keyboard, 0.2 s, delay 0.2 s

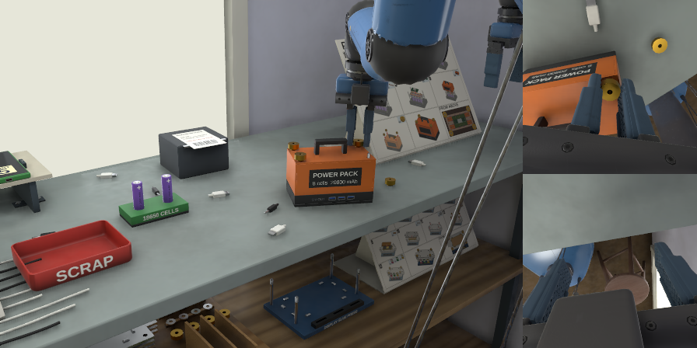R 542 228 1189, 0 100 0, 80 0 60, 94. L 191 311 1007, 0 100 0, 97 0 -26, 21. Base. Camera 417, 0 36 93, 100 0 0

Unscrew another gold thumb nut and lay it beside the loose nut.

L> e12 z15
